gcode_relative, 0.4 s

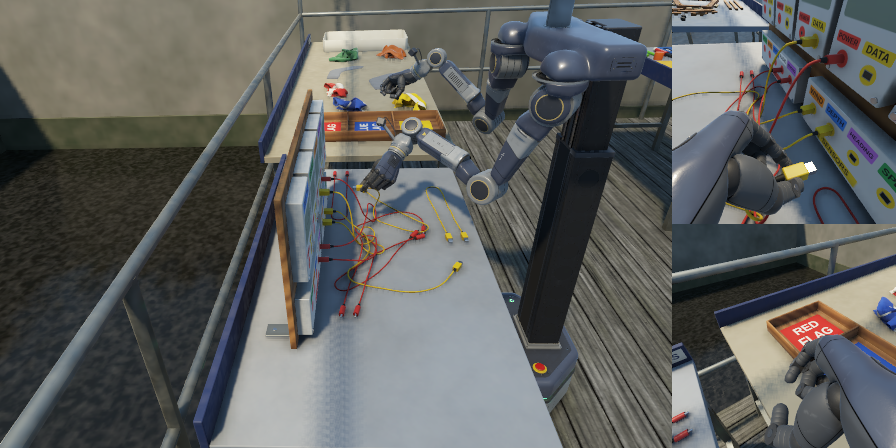R 457 -466 245, 49 38 -79, 64 -76 3, 14, tips 17 27 106, 17 68 108, 6 43 74, -10 41 66, -21 39 60. L 551 45 120, 66 -2 -75, -7 -100 -4, 5, tips 19 -32 125, 16 -59 126, 7 -45 63, -10 -43 56, -22 -41 51. Base. Camera 562 1380 809, 5 -85 -53, -100 -4 -3

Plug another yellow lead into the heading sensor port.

T1 G91 G1 X0.0 Y0.0 Z0.0 A0.0 B0.0 C0.0 S13.4
T2 G91 G1 X49.1 Y10.3 Z-31.2 A0.0 B0.3 C4.8 S0.0
T2 M100 (thumb) 0.6 -5.2 -2.6
T2 M100 (index) 0.9 5.4 -2.8
